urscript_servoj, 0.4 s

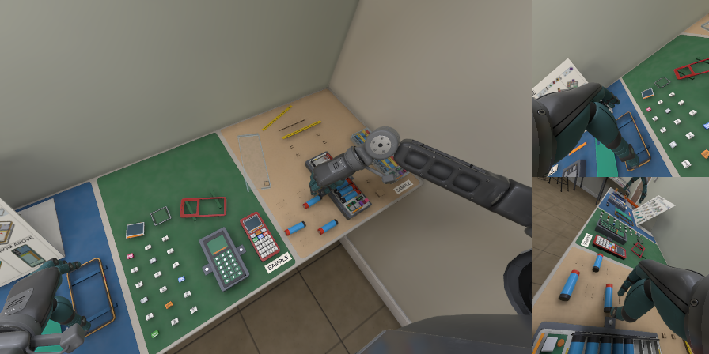R joints -21 53 -4 116 78 -61 -59, 343 -287 873, 0 1 -100, 31 95 1, 14, tips 15 27 125, 15 67 125, 7 44 74, -10 40 66. L joints -31 46 9 142 26 -71 32, 368 312 980, 0 1 -100, -100 0 0, 96, tips 15 12 123, 21 -106 124, 4 -106 125, -13 -107 122. Torso joints 453. Base. Camera 184 50 1499, 39 -30 -87, -51 -86 7
servoj([-0.3698, 0.9168, -0.0618, 2.0228, 1.3656, -1.0640, -1.0370]) # right
rq_move(218) # right
set_thumb([0.015, 0.027, 0.125]) # right
set_index([0.015, 0.067, 0.125]) # right
set_middle([0.007, 0.044, 0.074]) # right
set_ring([-0.010, 0.040, 0.066]) # right
servoj([-0.5360, 0.8056, 0.1563, 2.4756, 0.4486, -1.2338, 0.5564]) # left
rq_move(0) # left
set_thumb([0.015, 0.012, 0.123]) # left
set_index([0.021, -0.106, 0.124]) # left
set_middle([0.004, -0.106, 0.125]) # left
set_ring([-0.013, -0.107, 0.122]) # left
set_torso([0.453])
set_base([0.000, 0.000, 0.0000])

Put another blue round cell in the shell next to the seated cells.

servoj([-0.0337, 0.8895, -0.3780, 1.9326, 1.4621, -1.4019, -1.4525]) # right
rq_move(219) # right
set_thumb([0.015, 0.027, 0.124]) # right
set_index([0.015, 0.067, 0.126]) # right
set_middle([0.007, 0.044, 0.073]) # right
set_ring([-0.010, 0.040, 0.065]) # right
servoj([-0.5377, 0.8048, 0.1565, 2.4743, 0.4485, -1.2313, 0.5555]) # left
